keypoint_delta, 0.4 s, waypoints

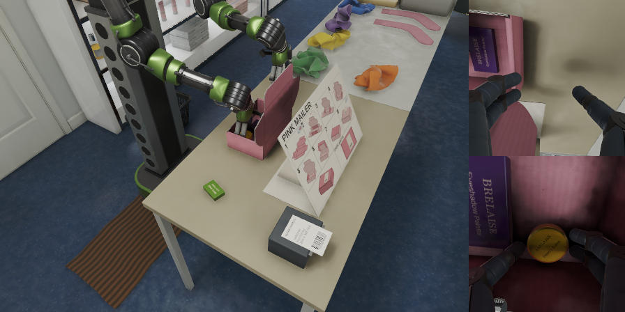R 0 814 877, -2 100 0, -37 0 -93, 55, tips 0 -37 145, 12 36 147, -12 36 147. L 149 700 1039, 9 99 -6, 52 0 85, 64, tips 0 41 146, 12 -39 147, -12 -40 147. Base. Camera 1597, -4 73 68, 100 5 0

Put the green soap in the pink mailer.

R501481501505500511495500487t500493500i500506500m500507500 L500500499501499507497500499t500500500i500501500m500500500
